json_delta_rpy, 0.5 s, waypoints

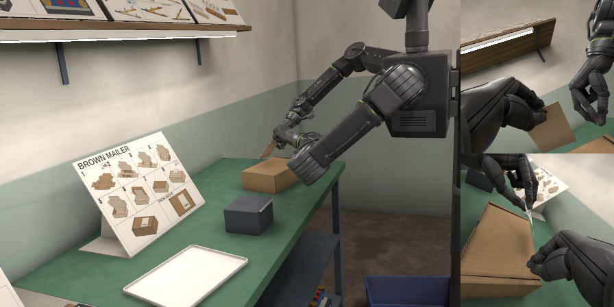R 573 -165 119, 3 21 -98, 60 78 18, 0, tips 10 38 103, 20 40 105, 5 47 105, -8 35 50, -18 34 46. L 549 -72 173, 77 -42 -49, -53 1 -85, 0, tips 12 -34 104, 20 -41 105, 5 -43 105, -8 -36 47, -19 -35 42. Base. Camera -94 1362 517, 50 -83 -24, -86 -49 -9

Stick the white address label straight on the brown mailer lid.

{"right": {"position": {"x": 0.1, "y": 1.1, "z": 0.2}, "rotation": {"roll": 0.0, "pitch": 0.1, "yaw": 0.2}, "thumb": {"thumb_x": 0.3, "thumb_y": -0.1, "thumb_z": 0.2}, "index": {"index_x": -0.3, "index_y": -0.8, "index_z": 0.0}, "middle": {"middle_x": -0.2, "middle_y": -1.7, "middle_z": -0.9}, "ring": {"ring_x": -0.1, "ring_y": 0.0, "ring_z": 0.1}, "little": {"little_x": 0.2, "little_y": 0.0, "little_z": 0.0}}, "left": {"position": {"x": -1.0, "y": -4.2, "z": -0.3}, "rotation": {"roll": 0.0, "pitch": 0.0, "yaw": -0.3}, "thumb": {"thumb_x": 1.0, "thumb_y": -8.1, "thumb_z": -2.1}, "index": {"index_x": -2.0, "index_y": 5.4, "index_z": -1.9}, "middle": {"middle_x": -0.9, "middle_y": 4.0, "middle_z": -2.0}, "ring": {"ring_x": -0.2, "ring_y": 1.4, "ring_z": 0.6}, "little": {"little_x": 0.6, "little_y": 0.9, "little_z": 0.7}}, "base": {"forward": -0.3, "left": 0.2, "turn_left": 0.0}}
